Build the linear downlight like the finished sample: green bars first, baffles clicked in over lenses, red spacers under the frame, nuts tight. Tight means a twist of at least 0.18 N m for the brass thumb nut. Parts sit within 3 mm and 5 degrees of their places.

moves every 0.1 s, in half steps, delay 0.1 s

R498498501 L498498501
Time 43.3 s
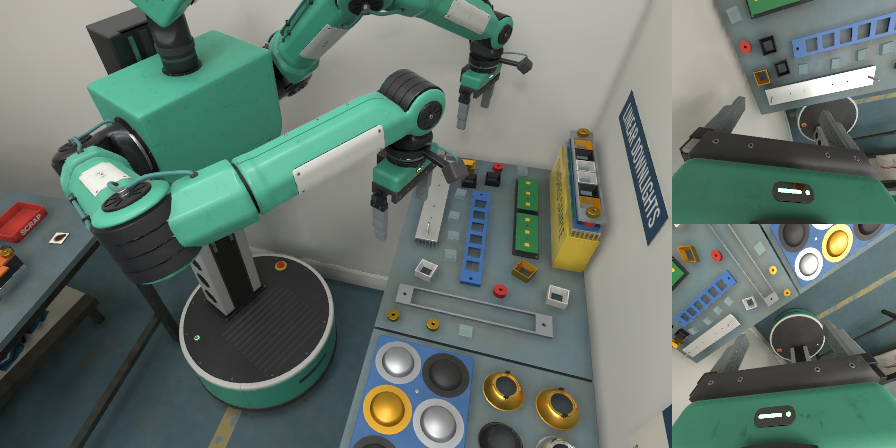C547 R520633377500600500434500425110e437589334 L577654484500600501434500425110e506556441

B500500497
B499498489
R496498499 B498496478
B497494466
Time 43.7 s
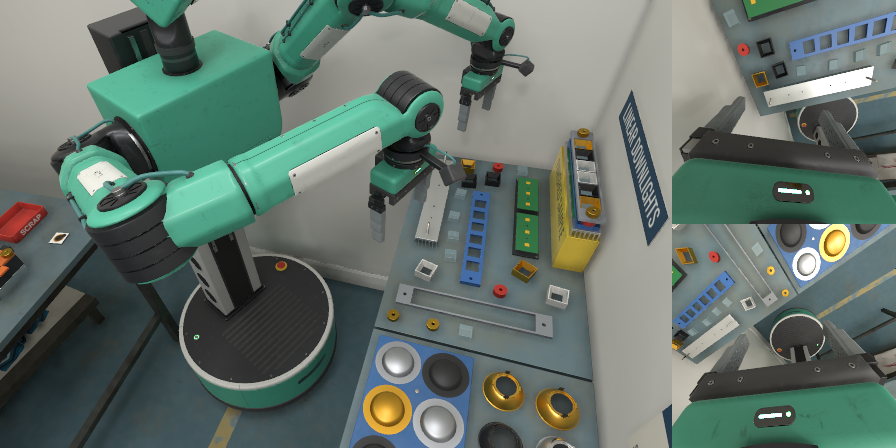C547 R518633375499600500433500426110e436589334 L577655481500600500432500426110e505556440

L493494496 B497493455
B496492445
B495491437
B494489431
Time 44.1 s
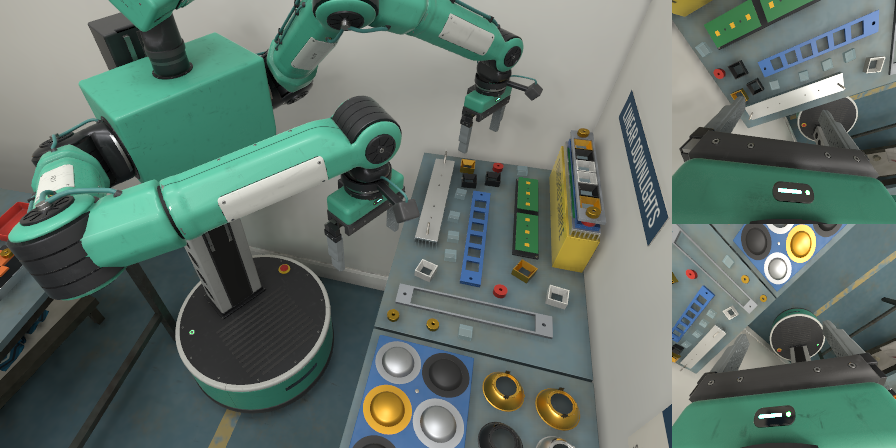C547 R501633358499600500423500436110e416589330 L574654455500600501423500436110e498556427

B494488425
B494488420
B494488418
B493487418
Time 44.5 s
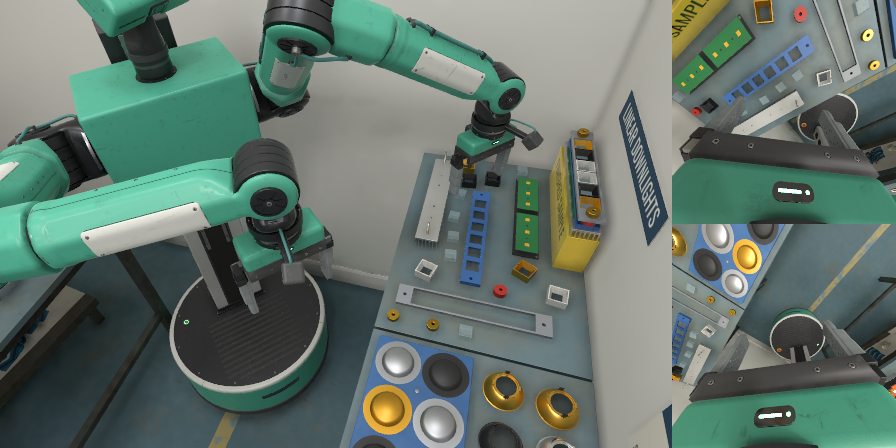C547 R470633338500600501411500454110e382589329 L563654417500600501411500455110e483556406

B493487419
B494488422
B494489426
B495490432
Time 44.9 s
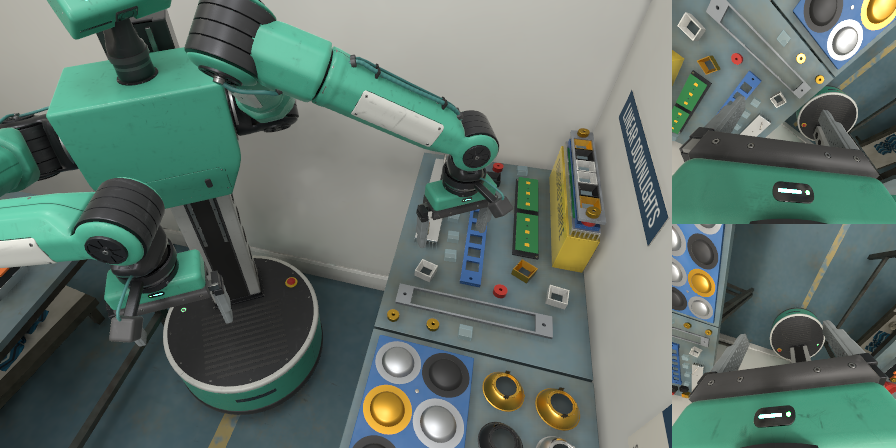C547 R433632325500600501403500476110e346589336 L542654380500600501403500476110e462556388

B495491440
B496492449
B497494459
B498496470
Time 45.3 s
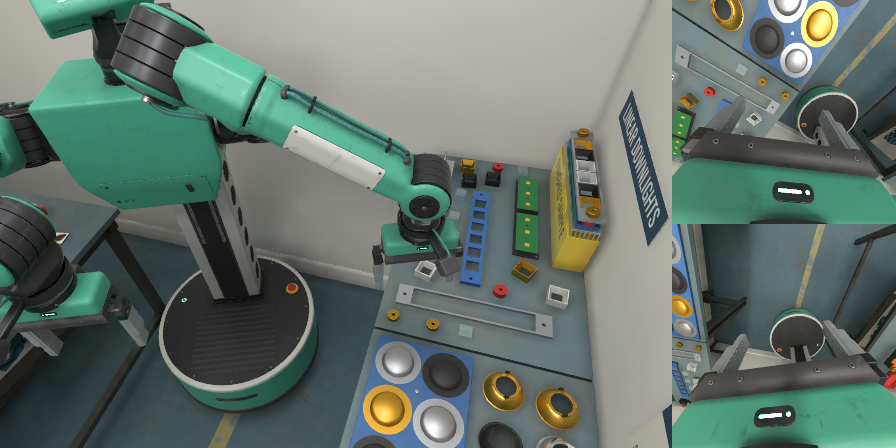C547 R406633320500600501400500492110e320589347 L522654357500600501400500493110e443556377

B499497481
hold
hold
hold
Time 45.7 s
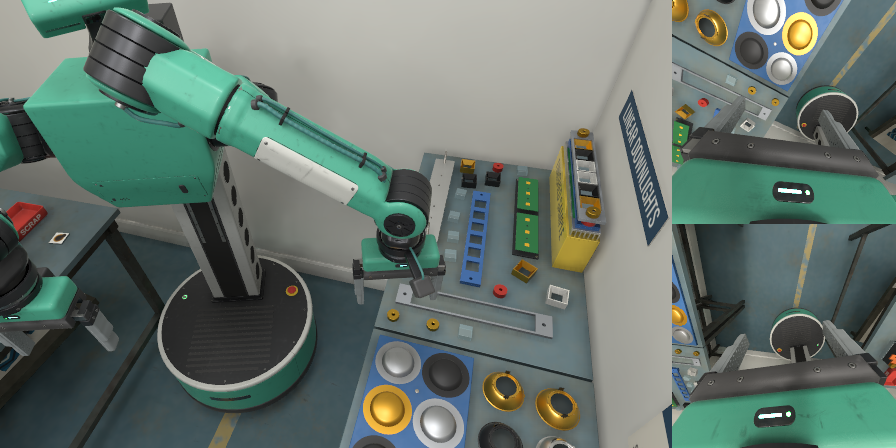C547 R398633320500600501400500497110e311589352 L516654351500600501400501497110e436556374

hold
hold
hold
L507502510500492500460
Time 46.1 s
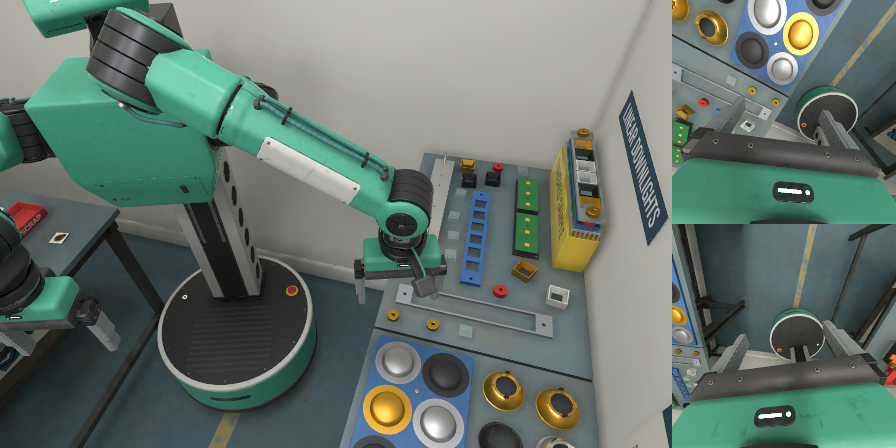C547 R398633320500600501400500497110e311589352 L516654351500600501400500497110e436556374

L519508520500482500460
L538516536500466500466
L551522548500452500500
L562528558500442500500e557524477
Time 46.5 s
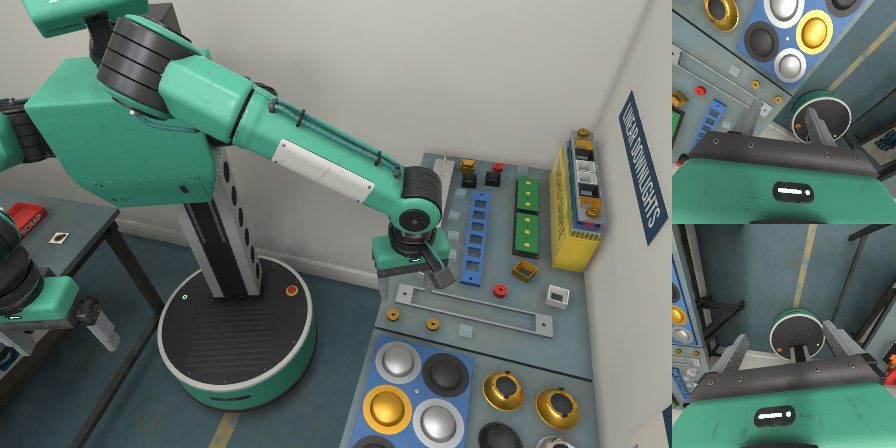C547 R398633320500600501400500497110e311589352 L522657356500600501402500480066e439558373

L566530561498440499500e564524479
L567532563498438499500e566528480
L567530563501438498500e566534480
L567530563501438498500e570536483
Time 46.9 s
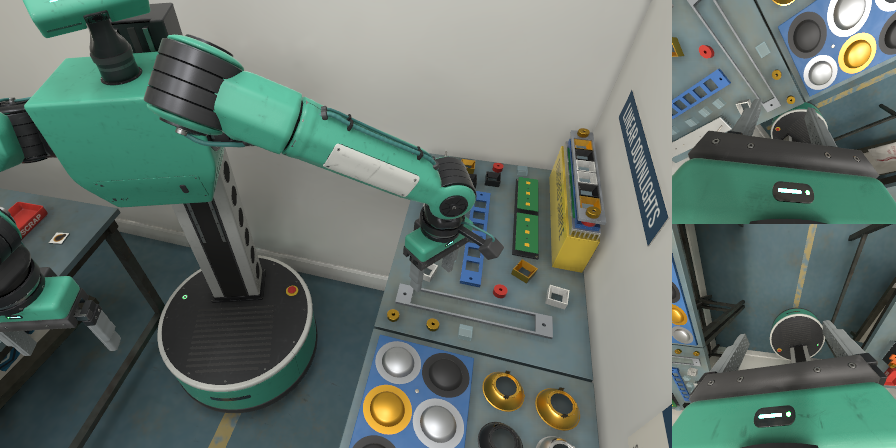C547 R399633320500600501400500497110e311589352 L536664368500600500420500440066e452562369

L565530563500438500500e571538485
L565530563500438500500e574540488
L567528563500438500500e575542493
L567530563500438500500e576544495
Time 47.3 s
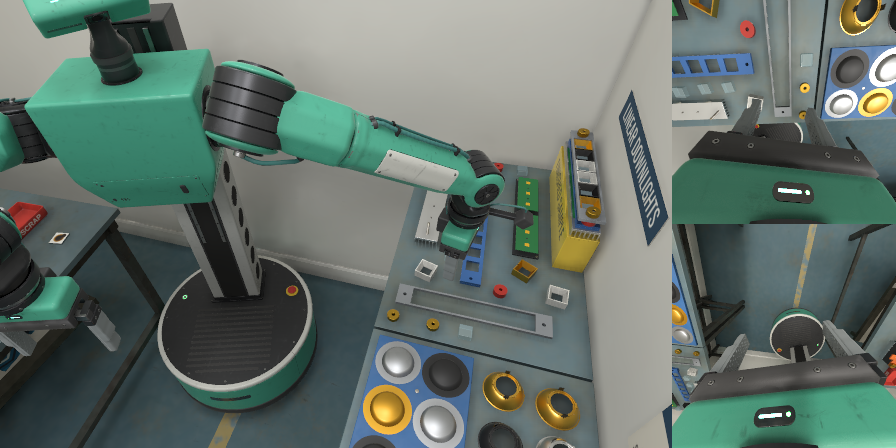C547 R399633320500600501400500497110e311589352 L550670381500600500454500411066e468569366

L567530563501438498500e575546499
L565530563501438498500
L565530563498438499500
L567530563498438499500
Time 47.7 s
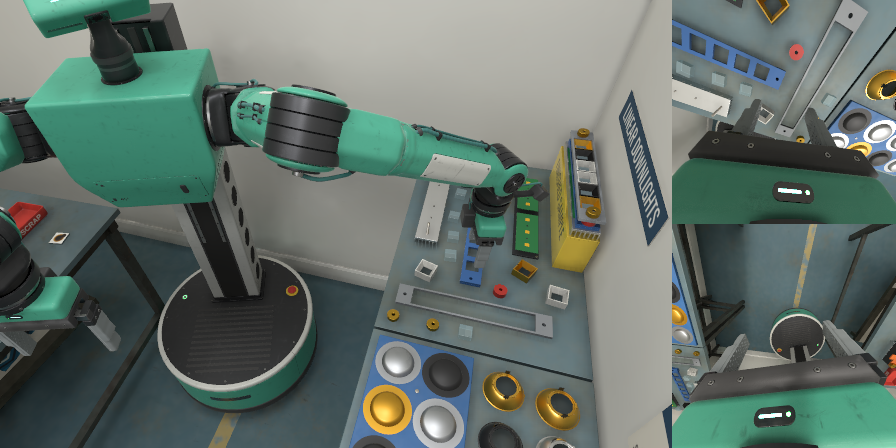C547 R399633320500600501400500497110e311589352 L564677394500600501498501400066e484578366

L567530563500438500500e575548520
L565530563500438500500e572548523
L565528563501438498500e571548527
L565528563501438498500
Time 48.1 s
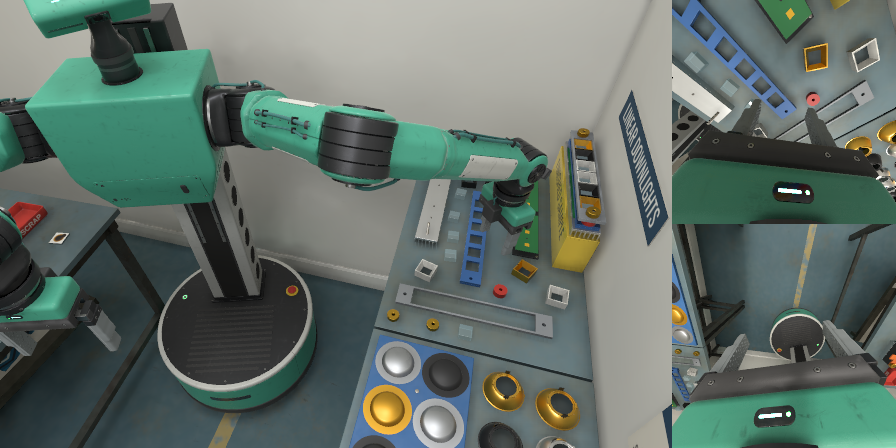C547 R399633320500600501400500497110e311589352 L578684407499600500542500409066e500588371

L566530561500438500500
L565530563498438499500
L565530563498438499500
L564528560501440498500e561548549
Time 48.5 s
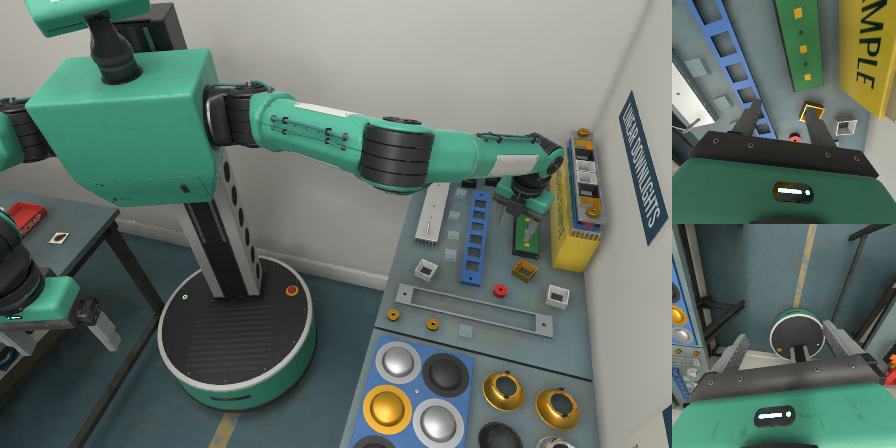C547 R399633320500600501400500497110e311589352 L591690418499600500573501432066e515599378

L559526555500446500500e554542551
L542518541500460500500e540532541
L525510528499474498500
L511502512499488498500
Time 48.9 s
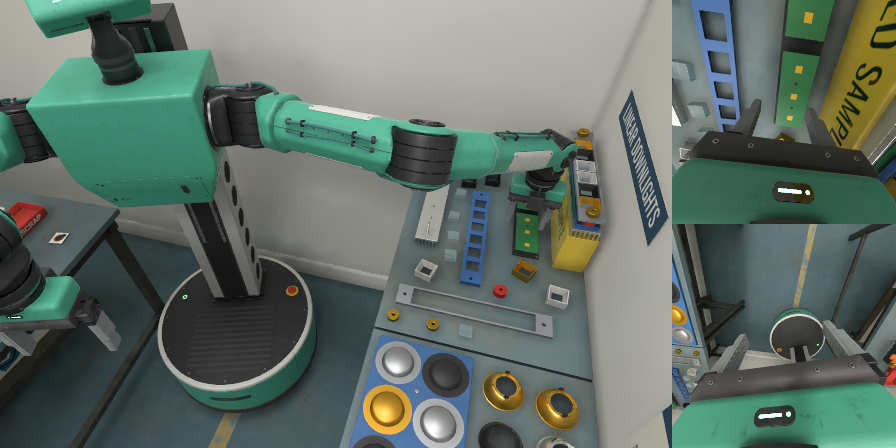C547 R399633320500600501400500497110e311590352 L603696429499600500594501466066e526607388

hold
hold
hold
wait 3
L497494503
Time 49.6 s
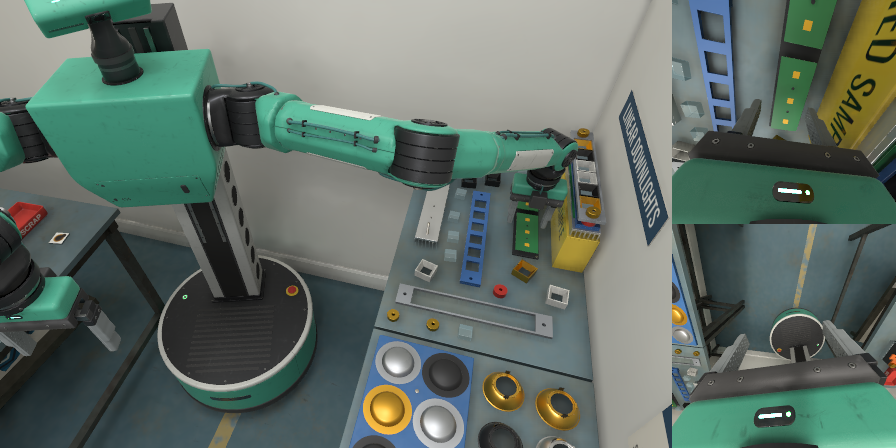C547 R399633320500600501400500497110e311590352 L604696430500600500595500469066e528608390

hold
hold
L498498501
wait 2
L502506501
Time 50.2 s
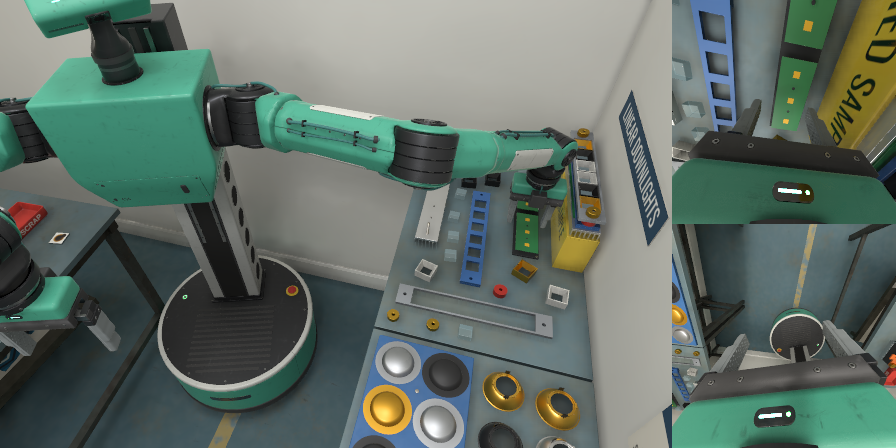C547 R399633320500600501400500497110e311590352 L604696430500600500595500469066e527608390

L506516500
L511530499
L511536497
L506530500
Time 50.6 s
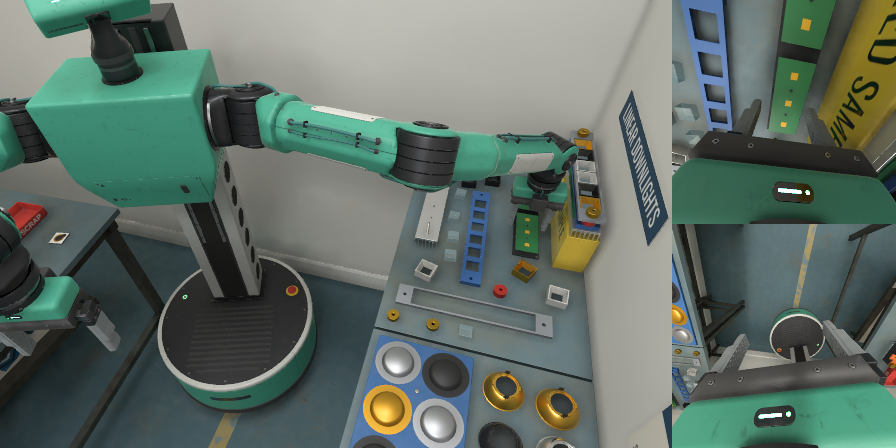C547 R398633320500600501400500497110e311590352 L606700430500600500595500469066e529610391

L500518500
L498506501
hold
hold
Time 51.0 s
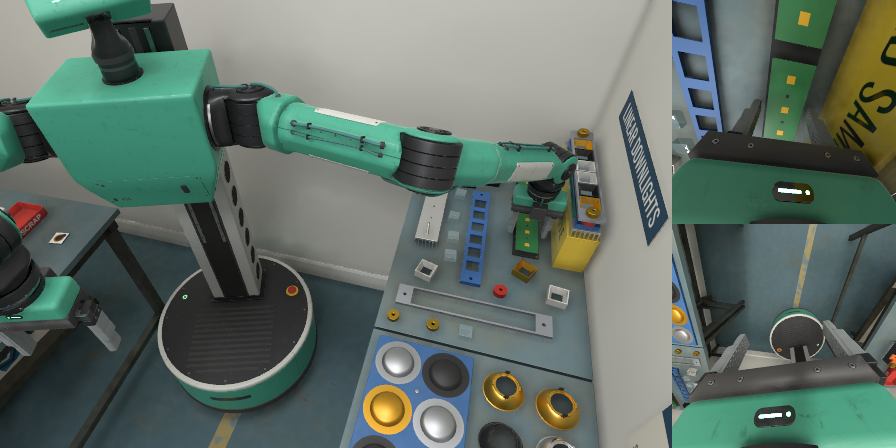C547 R399633320500600501400500497110e311590352 L607705430500600500595500469066e530613392

hold
L498498501502500501482
hold
hold
hold
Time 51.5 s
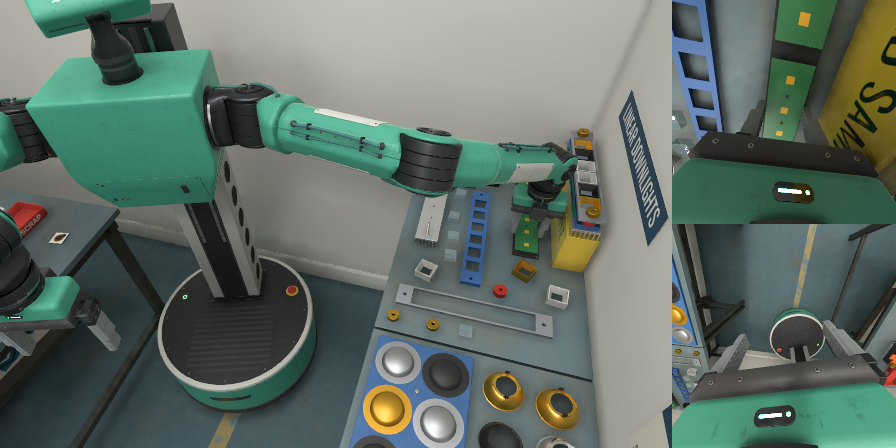C547 R399633320500600501400500497110e311590352 L607705430500600501595501469051e530614392

L499490504
L496478505
L486472521
L468472547e494474498
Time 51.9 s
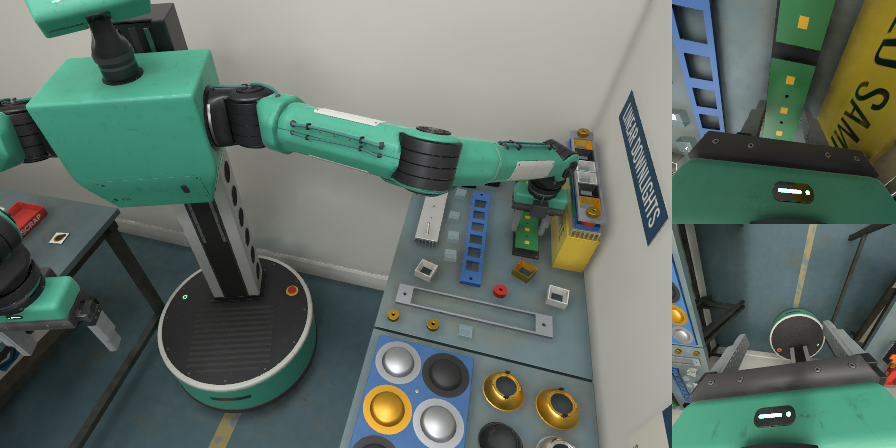C547 R399633320500600501400500497110e311590352 L607703430500600501595501469051e529613391

L452480572e500472506
L444488586e502476509
L442496592500500500500e508488515
L440498591e510488517
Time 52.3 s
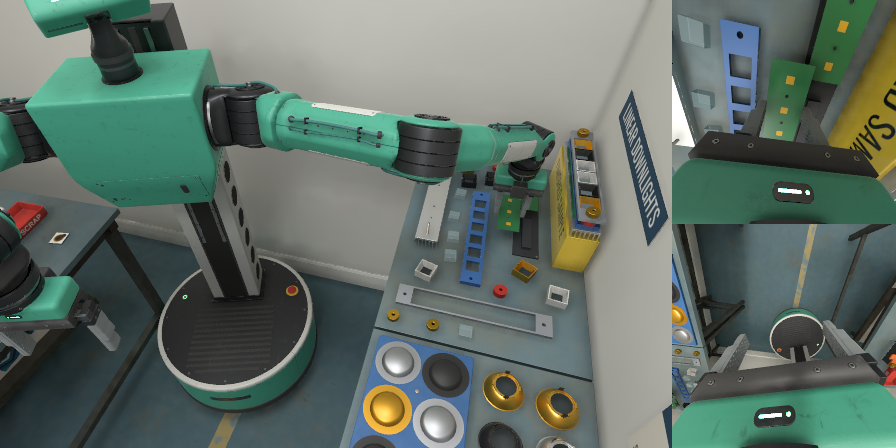C547 R398633320500600501400500497110e311589352 L597699445500600500595500469051e529607392

L440498591
L440498591
L441498589
L444498584
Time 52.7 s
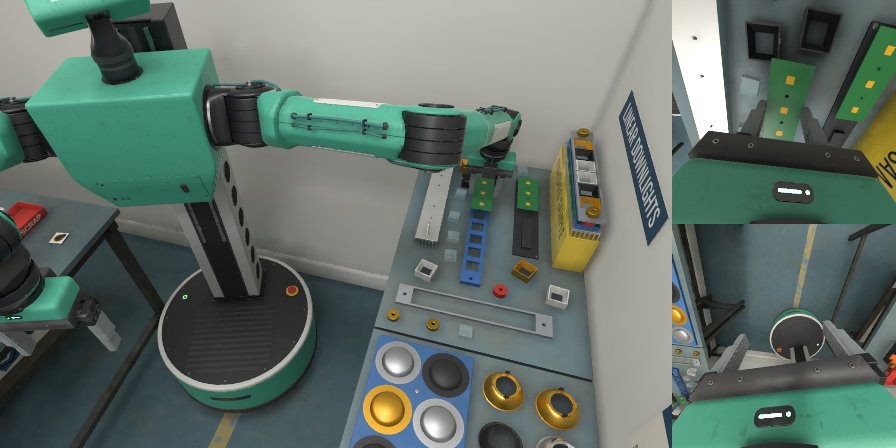C547 R398633320500600501400500497110e311589352 L585700463500600500595500469051e532605397

L455498568
L470498547
L482498526
L490498512
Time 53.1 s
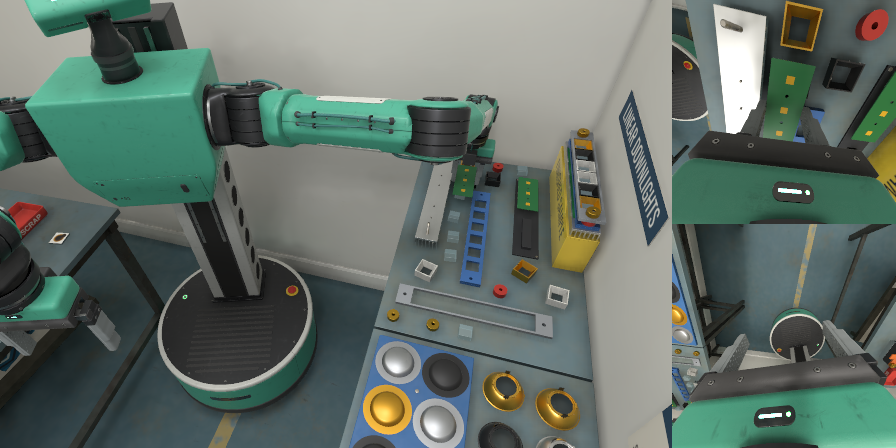C547 R398633320500600501400500497110e311589352 L577700475500600500595500469051e535606402

hold
hold
L499498502
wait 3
L491498504
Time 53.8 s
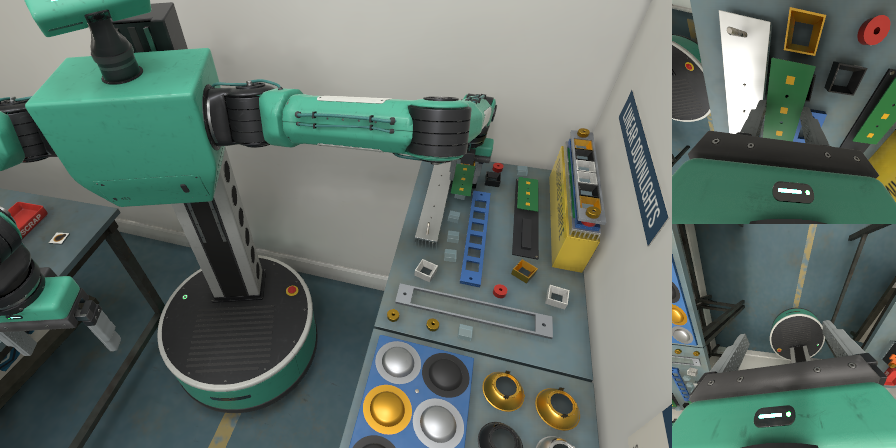C547 R399633320500600501400500497110e311589352 L576700476500600500595501469051e535606403

L481498507
L465498513
L451498517
L444500521
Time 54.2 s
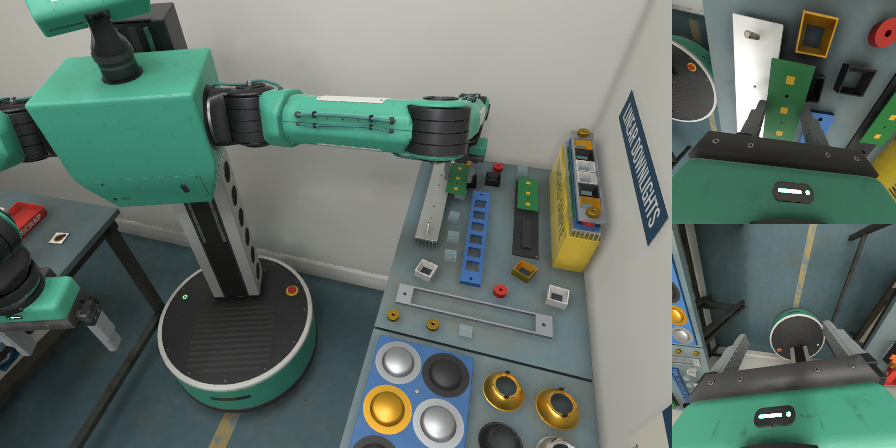C547 R399633320500600501400500497110e311589352 L571700478500600500595500469051e535605403

L444502519e500490506
L458508515498500499500
L477512508
L490512505
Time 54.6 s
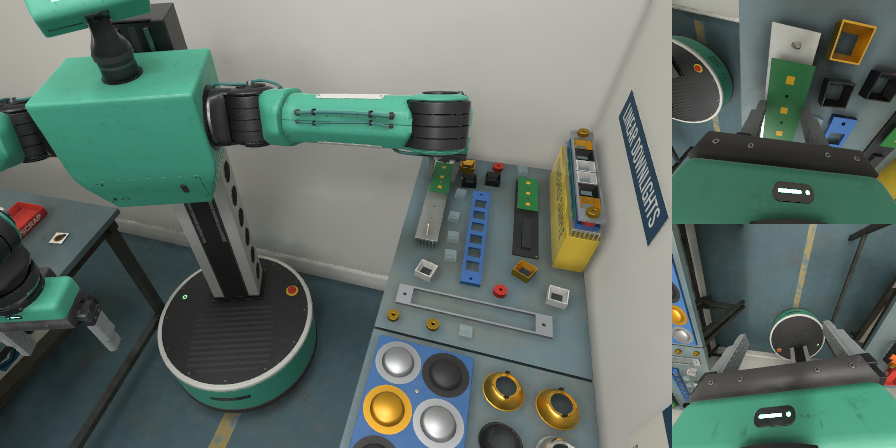C547 R398633320500600501400500497110e311589352 L562701481500600499595500469051e535603403

L498510501
L498504501
hold
hold
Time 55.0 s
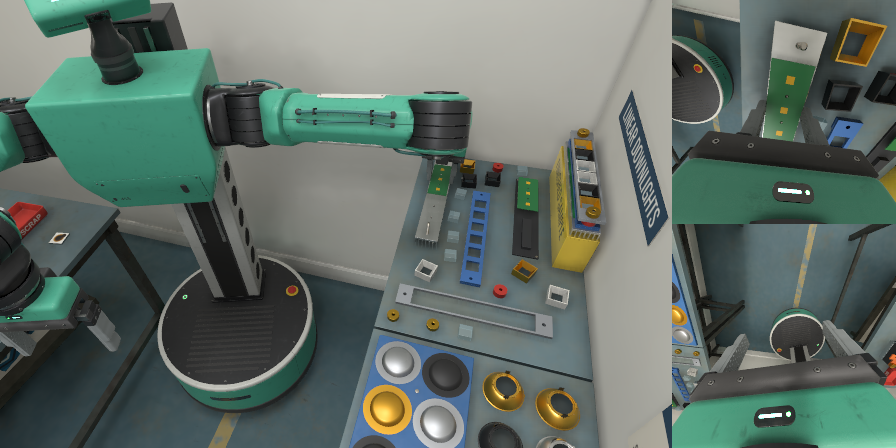C547 R399633320500600501400500497110e311589352 L561703481500600499595500469051e536604404

hold
L498498501500500500511
hold
hold
hold
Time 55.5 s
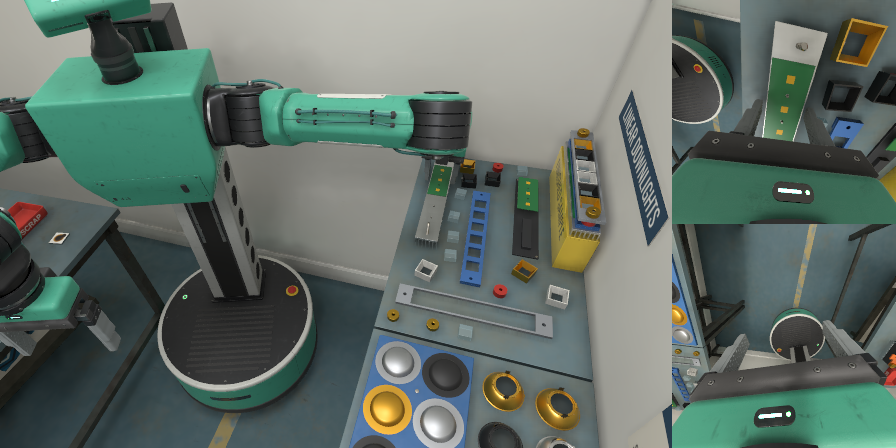C547 R398633320500600501400500497110e311589352 L561703481500600499595500469062e536604404

L502490501
L504480501
L524472495500500500503
L554474485
L582480476
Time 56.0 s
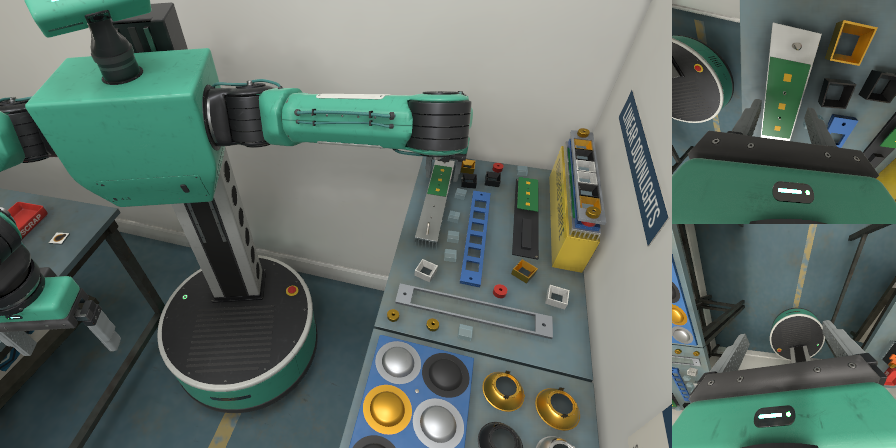C547 R398633320500600501400500497110e311589352 L563700481500600499595500469065e535603403

L597488474
L601494473
L602496471
L602494471
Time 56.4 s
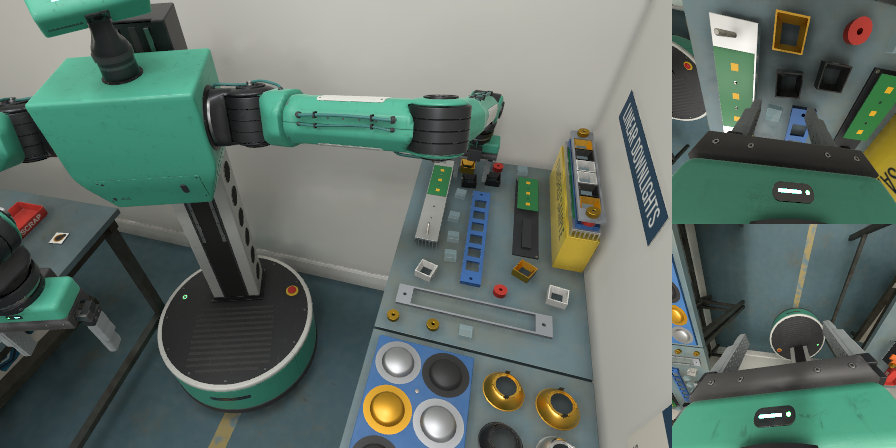C547 R399633320500600501400500497110e311589352 L583697475499600500595501469065e536606404

L603494469
L600494473
L595494473
L577496479
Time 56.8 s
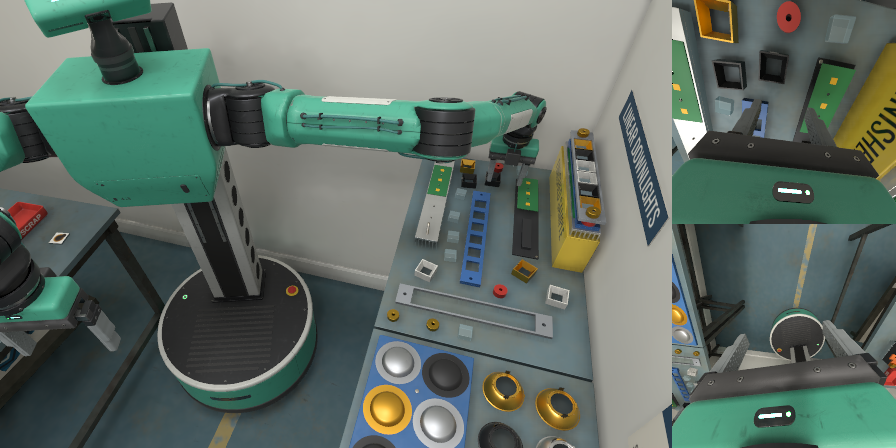C547 R399633320500600501400500497110e311589352 L604697469499600500595501469065e540611410

L552496486
L529496494
hold
hold
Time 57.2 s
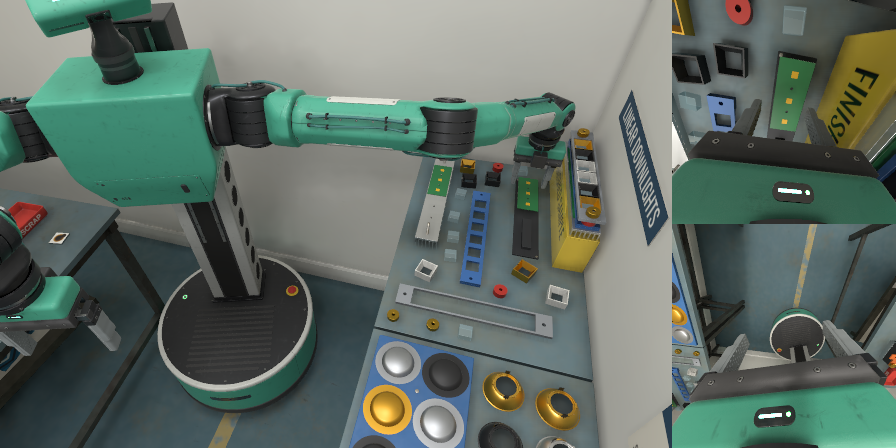C547 R399633320500600501400500497110e311589352 L617696465499600500595501469065e542614416

hold
hold
hold
L500506500
L502518501
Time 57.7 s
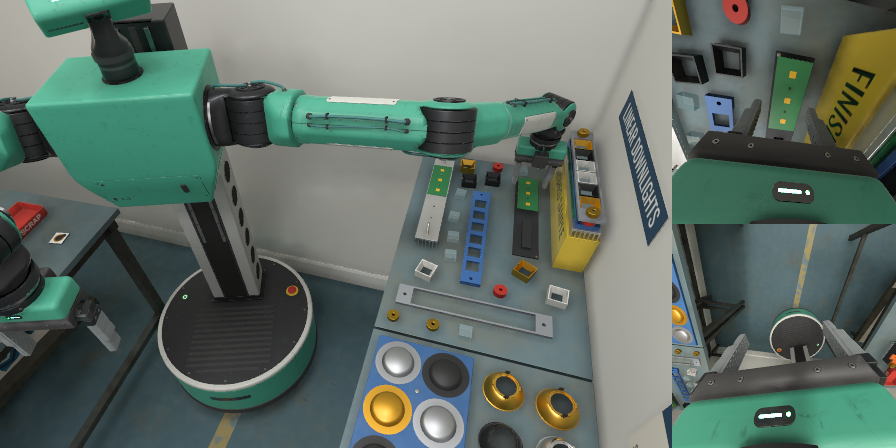C547 R398633320500600501400500497110e311589352 L617696465500600500595500469065e542614416

L504530501e506508516
L504536501e505506518
L502530501
L499518502
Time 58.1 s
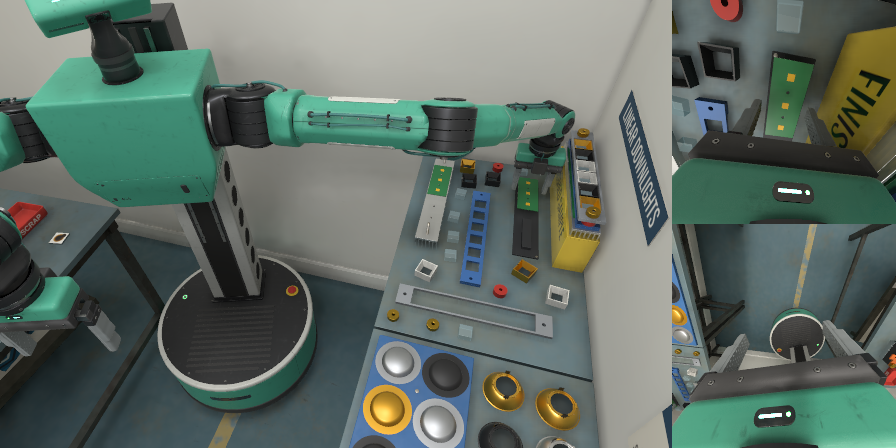C547 R399633320500600501400500497110e311590352 L618702465500600500595500469065e543616419

hold
hold
hold
L498498501500498500483
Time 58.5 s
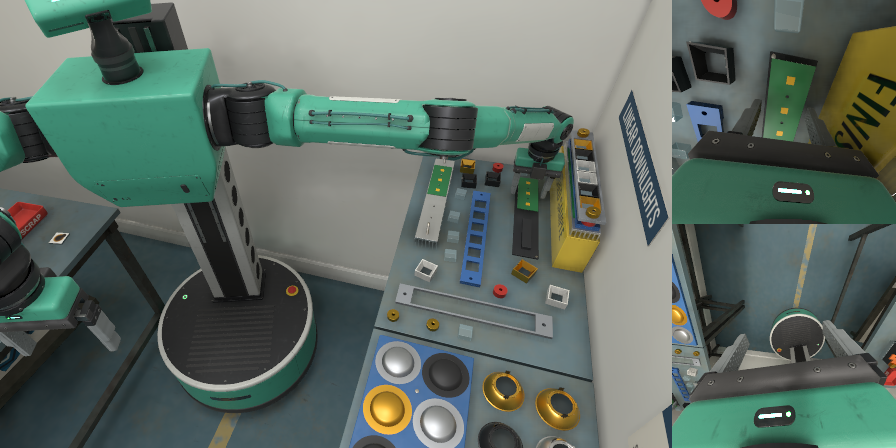C547 R398633320500600501400500497110e311589352 L618705465500600500595500469065e544616420

hold
hold
hold
L498490501
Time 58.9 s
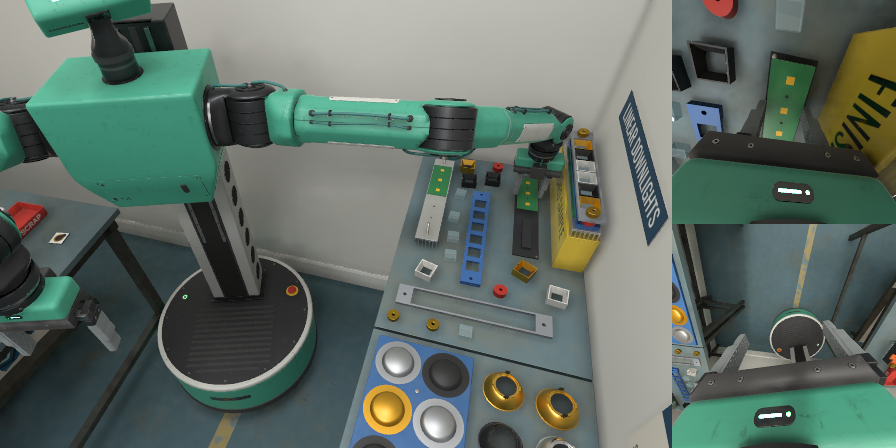C547 R399633320500600501400500497110e311589352 L618705465500600500595500470051e544617420

L496478501501500498496
L478472496
L448474485
L421480477
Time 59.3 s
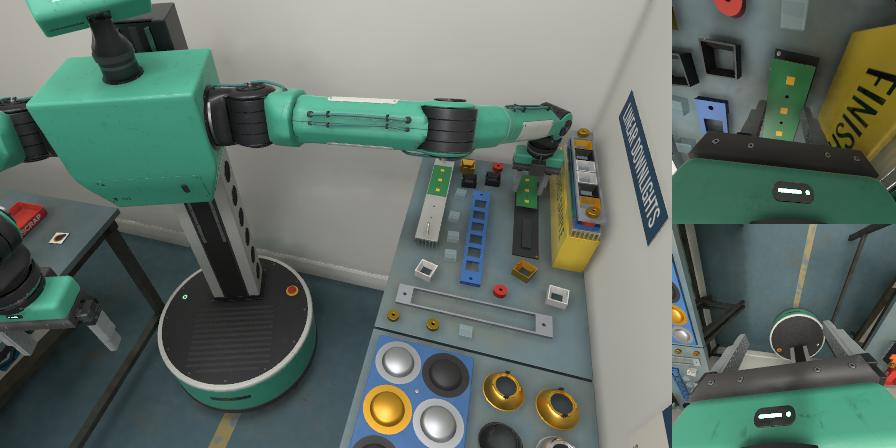C547 R399633320500600501400500497110e311589352 L615701464501600500595499470051e543615417

L406488471
L401494469e458462428
L399498469
L396500470
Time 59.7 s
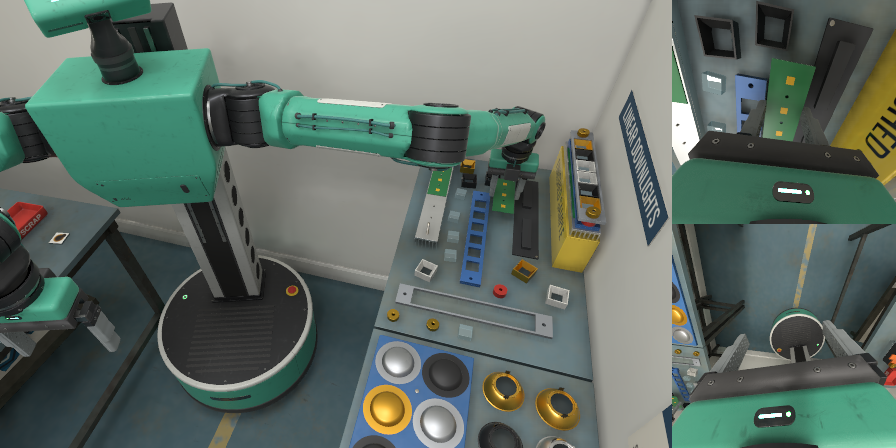C547 R398633320500600501400500497110e311589352 L599699458501600500595499470051e535608401

L398500471499502502500
L403500470
L408500471
L423498478e464480465
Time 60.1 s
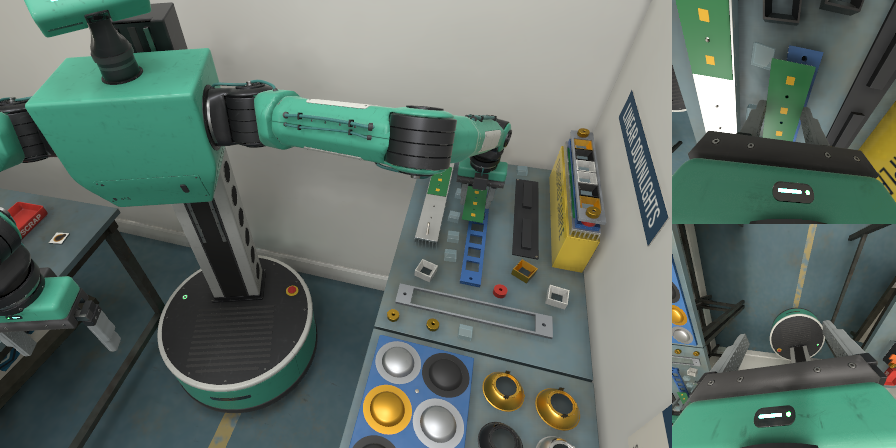C547 R398633320500600501400500497110e311589352 L576700451501600500595499469051e525601389

L446498486e474482476
L471498494e485490487
Le493498494
hold
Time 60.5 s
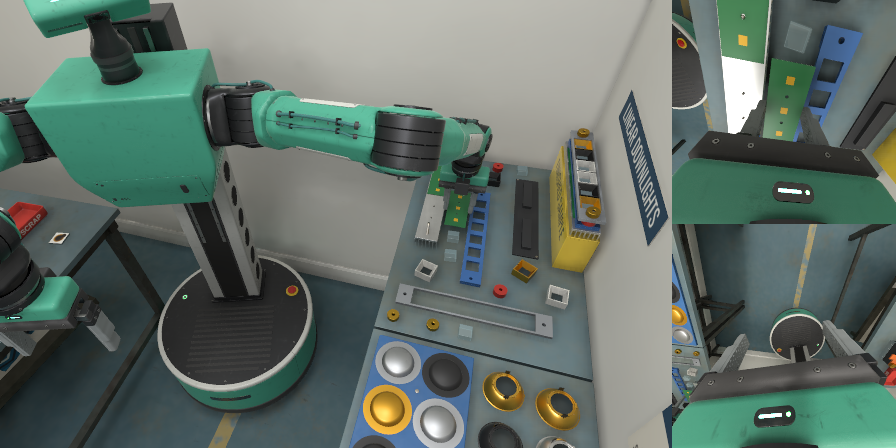C547 R398633320500600501400500497110e311589352 L567700448501600500595499469051e520597384

L500498500
hold
L498498501
hold
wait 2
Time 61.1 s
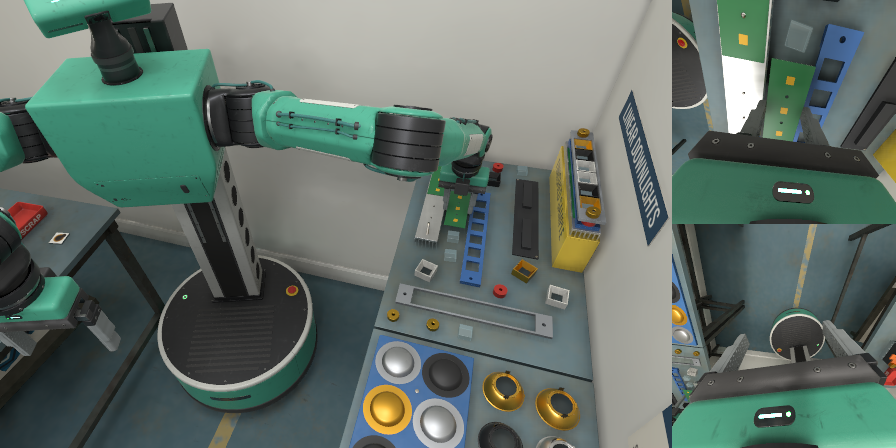C547 R398633320500600501400500497110e311589352 L567700448500600500595499469051e520597384

L491498504
L480498505
L463498506
L448498508
L439500509499498502500
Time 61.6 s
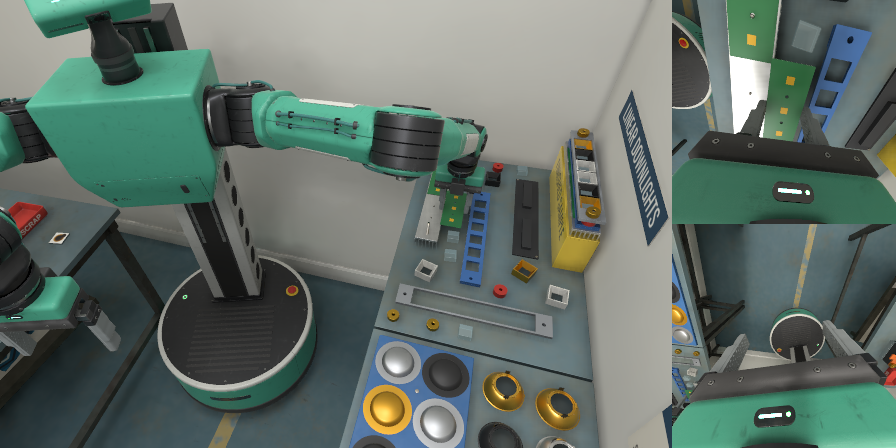C547 R399633320500600501400500497110e311590352 L563700448501600500595499469051e519596383

L441502510
L458506507
L476510503e499494502
L489512503
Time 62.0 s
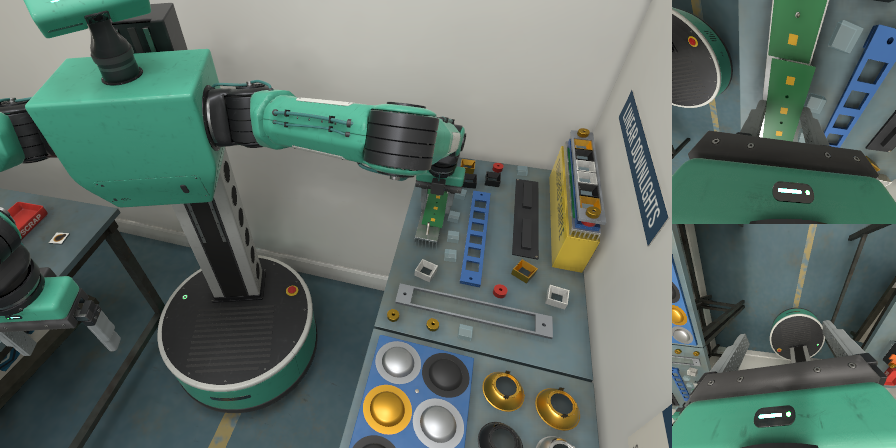C547 R398633320500600501400500497110e311589352 L552701450500600500595500470051e517595382

L495510503
hold
hold
hold
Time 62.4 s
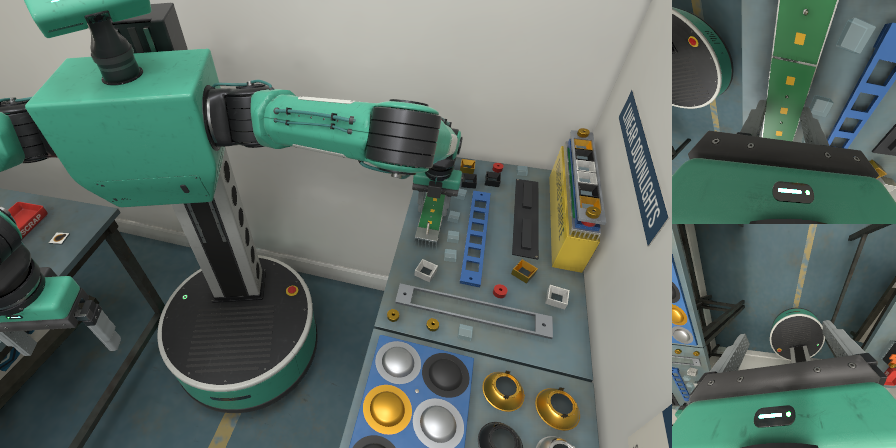C547 R399633320500600501400500497110e311589352 L551703450500600500595500470051e518595382

L498498501500500500511
hold
hold
hold
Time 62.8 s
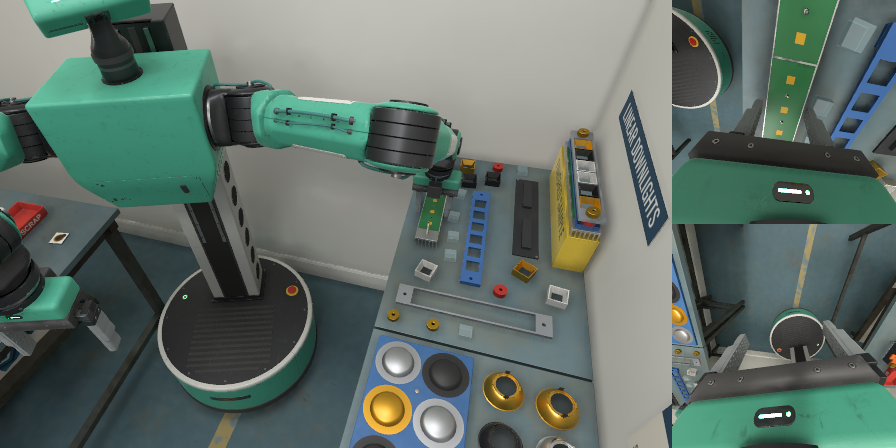C547 R398633320500600501400500497110e311589352 L551703450500600500595500470062e518595382

L499496502
L499486502
L505476497498500499493
L526474481
L552478463500500500500
